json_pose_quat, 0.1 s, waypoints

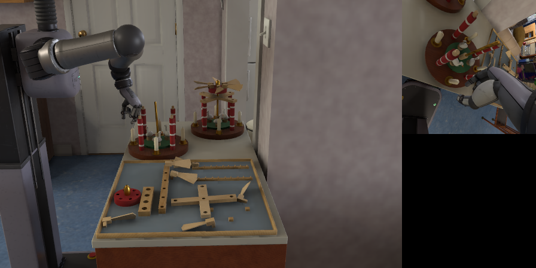R 287 29 123, -36 3 -93, 85 -41 -34, 14, tips 13 21 104, 13 58 105, 5 36 62, -8 34 55. Base. Camera 503 -1403 598, 3 94 -35, 100 -4 -1
{"arm": {"position": [0.287, 0.029, 0.123], "rotation": [0.110, -0.827, -0.531, 0.146], "gripper": 0.014, "thumb": [0.013, 0.021, 0.104], "index": [0.013, 0.058, 0.105], "middle": [0.005, 0.036, 0.062], "ring": [-0.008, 0.034, 0.055]}, "base": [0.000, 0.000, 0.000]}

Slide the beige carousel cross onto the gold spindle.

{"arm": {"position": [0.269, 0.034, 0.150], "rotation": [0.248, -0.739, -0.553, 0.294], "gripper": 0.013, "index": [0.012, 0.058, 0.105], "middle": [0.005, 0.036, 0.063]}}
